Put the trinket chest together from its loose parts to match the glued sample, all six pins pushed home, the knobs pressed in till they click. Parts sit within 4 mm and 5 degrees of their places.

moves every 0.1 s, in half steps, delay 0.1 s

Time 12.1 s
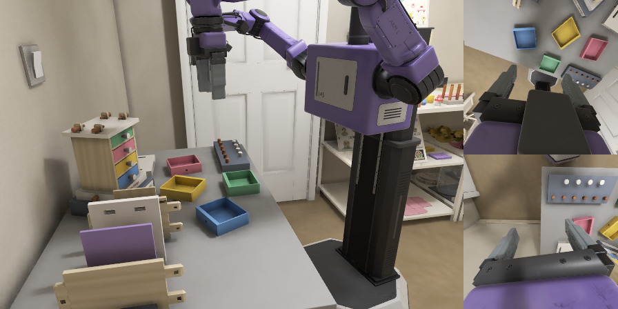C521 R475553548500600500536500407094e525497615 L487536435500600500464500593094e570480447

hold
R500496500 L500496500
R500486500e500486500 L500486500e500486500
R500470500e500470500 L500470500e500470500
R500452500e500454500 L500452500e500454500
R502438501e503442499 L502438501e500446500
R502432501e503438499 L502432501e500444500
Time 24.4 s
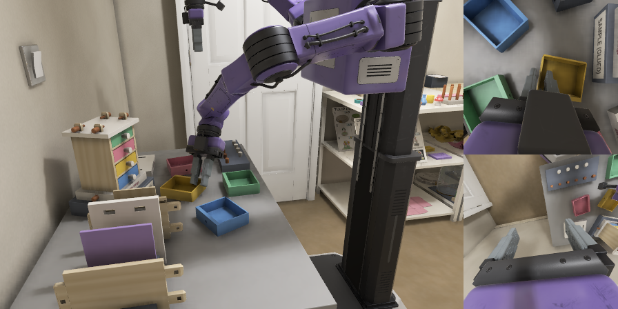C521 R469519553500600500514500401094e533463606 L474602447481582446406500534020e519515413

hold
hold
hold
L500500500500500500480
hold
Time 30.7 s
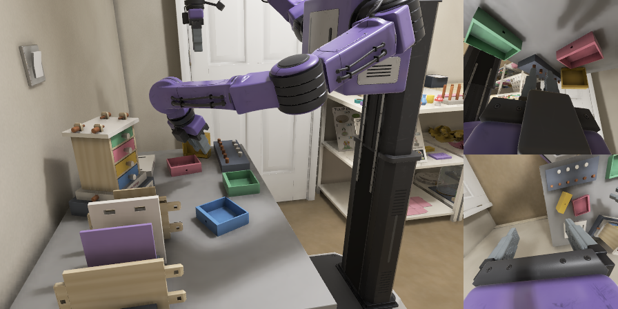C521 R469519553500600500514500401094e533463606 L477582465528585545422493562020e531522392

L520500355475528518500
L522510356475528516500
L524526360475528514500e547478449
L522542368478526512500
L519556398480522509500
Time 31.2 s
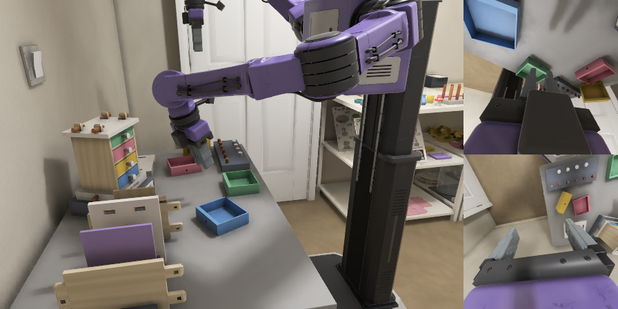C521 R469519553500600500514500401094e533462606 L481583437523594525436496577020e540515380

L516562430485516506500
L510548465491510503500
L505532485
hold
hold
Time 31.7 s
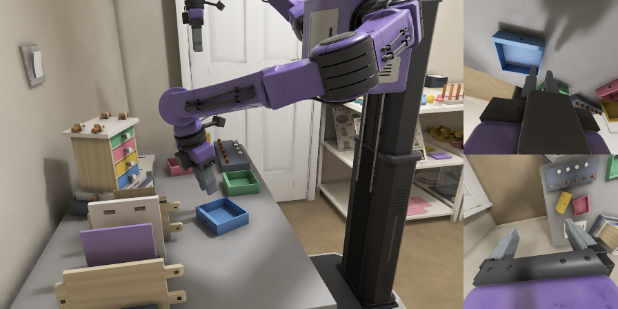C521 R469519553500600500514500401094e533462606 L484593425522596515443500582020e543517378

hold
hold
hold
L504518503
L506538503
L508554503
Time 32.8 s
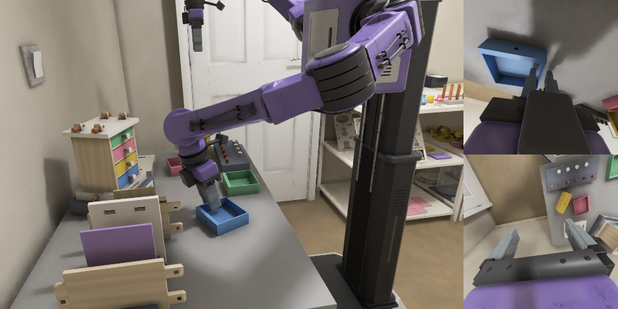C521 R469519553500600500514500401094e533462606 L485604426522596515443500582020e542521380

hold
hold
L500500500500500502480
hold
hold
hold
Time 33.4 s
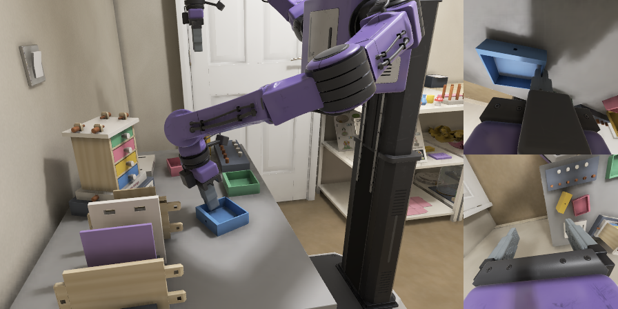C521 R469519553500600500514500401094e533462606 L485604426521597515443500582002e543521380

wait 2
L503476496
L508454489
L526438466500498500500
L548442441500494500500
L568462420500490500500
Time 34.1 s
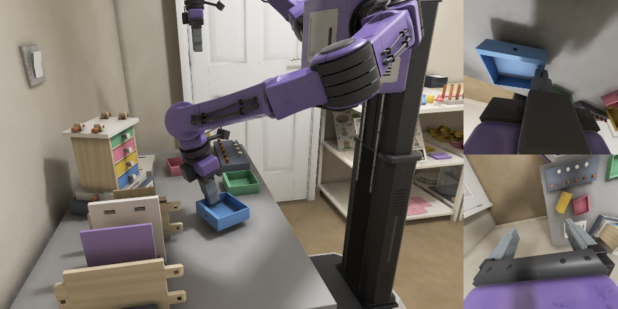C521 R469519553500600500514500401094e533462606 L487597423520597515443500582002e547516375

L578488412500488500500
L579520414500488500500
L572544425500490498500e574502470
L551554448
L529550470
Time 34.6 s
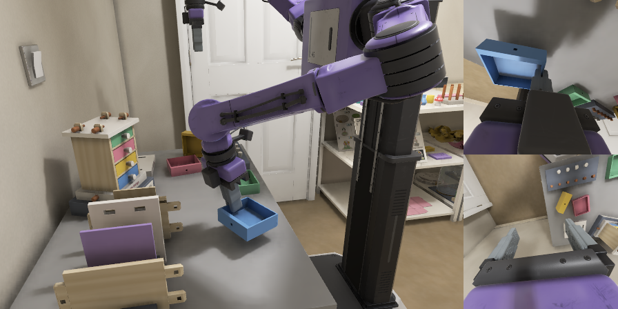C521 R469519552500600500514500401094e533462606 L502598407519597517437499577002e564514367

L510536488
L503522496
hold
hold
hold
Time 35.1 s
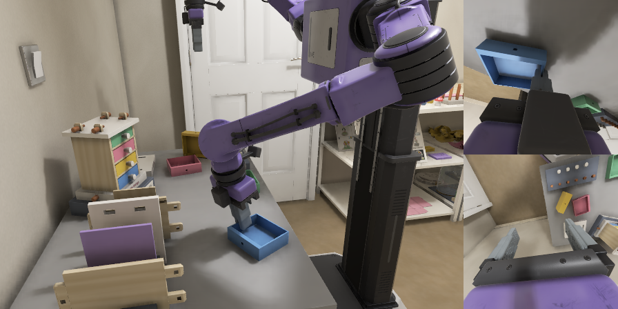C521 R469519553500600500514500401094e533462606 L504604404520597517436500577002e564515367

L500502500500500500513
hold
hold
hold
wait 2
R486516489490512496460 L496474497
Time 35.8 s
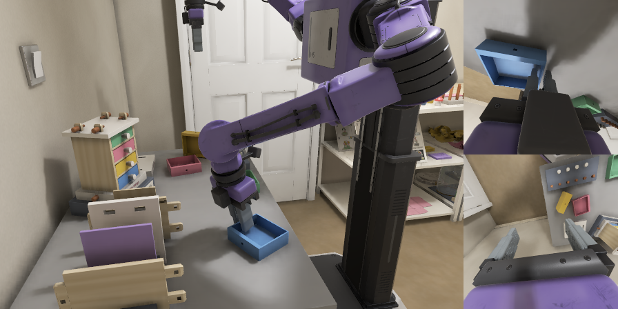C521 R469519553500600500514500401094e533462606 L504604404520597517436500577015e564516367

R473532479479524494460 L491450492500496500500
R460546471471534491460 L487438494502484500500
R455552468467538490460 L486442498506470501500
R455554468467540490460 L487452506508458501500
R455554468467540490500 L486458510510452502485
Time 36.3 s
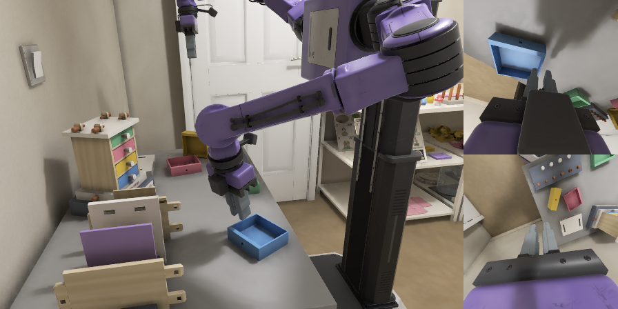C521 R462527547504598482493483402000e528466605 L502594403517596521427498568015e567512365

R454554470467542490500 L483462517510450502500
R454554472467542490500e473540502 L480464523510450502500
R454556474467542490500e473542502 L474466532510450502500
R453558476469540491500e475544502 L469468539510450502500
R455560476469540489500 L464468545512450502500
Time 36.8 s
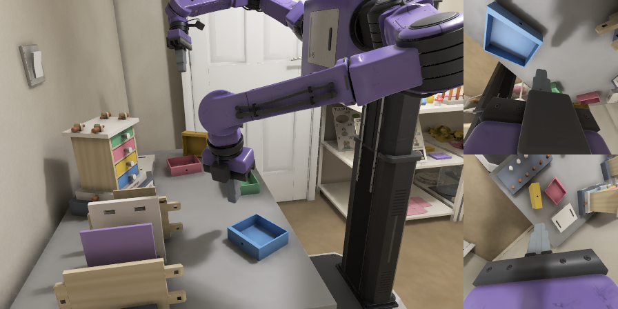C521 R453538542503592460465464414000e523473605 L498587408506595531408493539000e570511364

R455560478469540489500 L461468550512450502500
R455560478467542488500 L458470556512452502500
R455560480467542490500 L453470563512452502500
R456562482467542490500 L448470570512450502500
R458564485469542491500 L443470576511450504500e472518511
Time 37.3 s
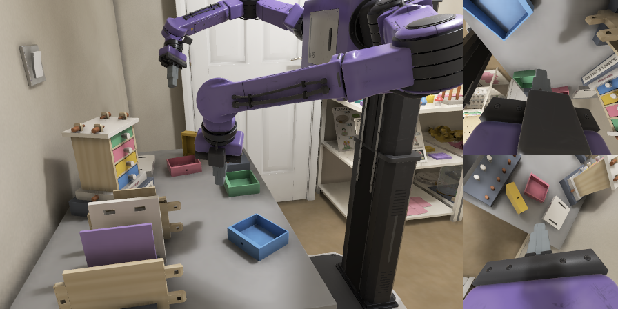C521 R444550537496581441440451436000e518482605 L489581420493592538401491505000e567512365

R458564485469542491500 L438470581511450504500
R460562485469542491500 L435470584511450504500
R462562485469544491500 L430470590511450504500
R462562483469544491500 L427472595511450504500
R462562485471544493500 L423472598511450504500
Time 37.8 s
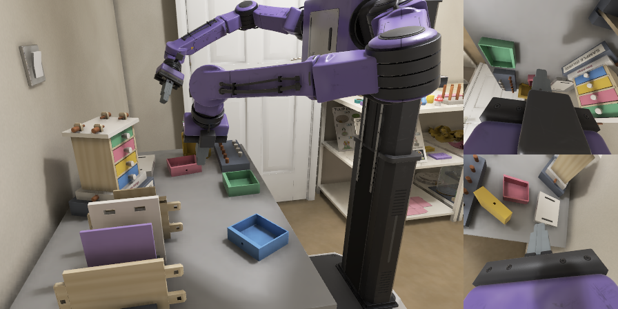C521 R436563534482568429422446468000e516491605 L475575437477589540405489470000e558515369

R464560484471544493500 L418474600511450506500
R467556482472544495500 L416476599511450506500
R467552480472546495500 L415478597511450506500e423526562
R467548480473546493500 L413482593511450506500
R467544478475548494500 L412486589511450506500
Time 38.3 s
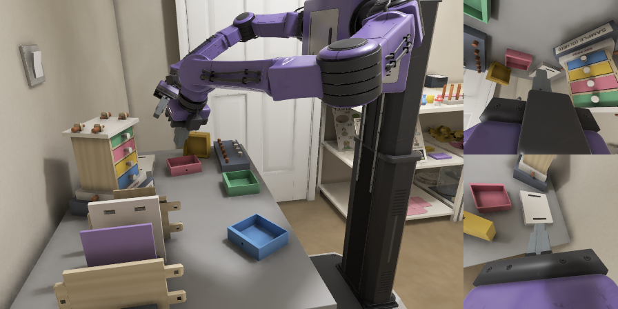C521 R429574530463555425415447503000e515502604 L459570457461585536421490439000e542520380

R467540478477548492500 L413492581509450506500
R468536474479548492500 L415498573509450508500
R468532474481548491500 L418506563507450507500
R468528472484548489500 L420512551507450507500
R470526475484548485500 L424520540507448507500
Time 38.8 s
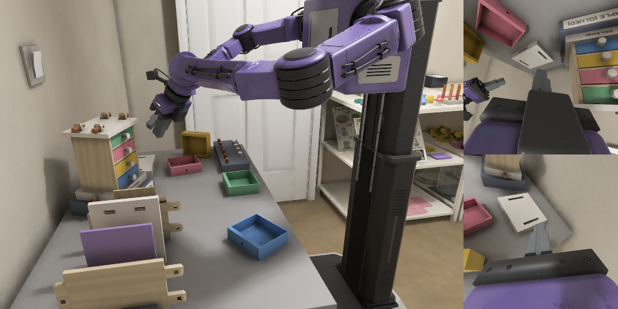C521 R422581525442547433419455538000e514513602 L442570471448581526447492416000e529523397

R470522475487548484500 L429528526507448507500
R471520477487548482500 L437538516507448505500
R473518479489548480500 L440546504507450505500
R477518482490546478500 L446554495505450505500e486532573
R478516484490546476500e472496461 L449562487505450505500
